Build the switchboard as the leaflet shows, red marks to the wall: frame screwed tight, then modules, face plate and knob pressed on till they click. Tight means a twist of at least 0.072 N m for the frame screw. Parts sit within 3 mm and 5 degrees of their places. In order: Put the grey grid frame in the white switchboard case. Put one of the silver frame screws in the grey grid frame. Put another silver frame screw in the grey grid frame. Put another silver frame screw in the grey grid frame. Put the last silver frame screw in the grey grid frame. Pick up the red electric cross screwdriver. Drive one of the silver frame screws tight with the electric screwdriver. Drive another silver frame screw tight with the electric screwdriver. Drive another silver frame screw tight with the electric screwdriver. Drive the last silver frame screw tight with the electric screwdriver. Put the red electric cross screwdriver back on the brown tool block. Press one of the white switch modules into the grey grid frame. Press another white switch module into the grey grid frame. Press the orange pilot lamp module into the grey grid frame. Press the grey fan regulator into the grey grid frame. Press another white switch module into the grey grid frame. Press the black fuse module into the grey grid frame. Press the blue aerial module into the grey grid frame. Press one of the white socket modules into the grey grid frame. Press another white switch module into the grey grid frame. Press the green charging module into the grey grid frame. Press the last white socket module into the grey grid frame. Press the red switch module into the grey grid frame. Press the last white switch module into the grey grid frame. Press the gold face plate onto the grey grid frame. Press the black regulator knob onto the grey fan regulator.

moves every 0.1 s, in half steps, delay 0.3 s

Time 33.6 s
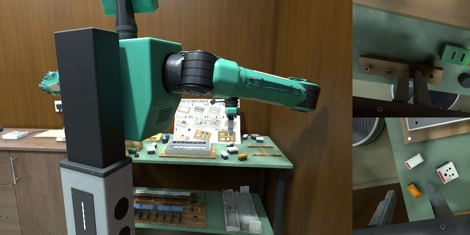C511 R566578541500600500514500599052e609525458 L419611558500600500599500485008e335515560

R560498564500542500500 L538420497500504500500
R567500515502548500500 L573436495500510500500
R568500455502548500500e522490444 L605462494500512500500e601506581
R554498432502536500500 L623484491500514502500e629514593
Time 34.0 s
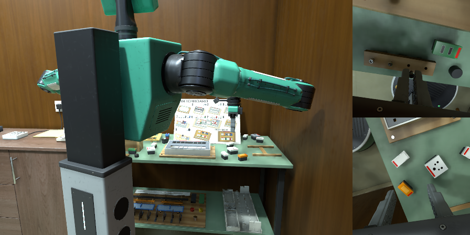C511 R574578551500600499534501594052e606525465 L422599558500600500599500484008e335512560

R536496444500524500500 L625494491500516500500e636514581
R515498470500512500500 L621500492500516498500
R503498487 L622500494500514498500
L620500494500514500500
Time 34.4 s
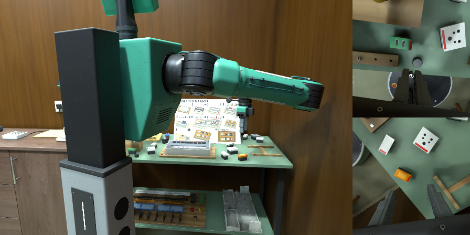C511 R585578542499600500558500582052e610523453 L446594556499600500597501474008e359514577

L621498492500514500500e633514530
L623498491501516498500e630508521
L621498492501516498500e626506511
L620498494500514498500e622508502
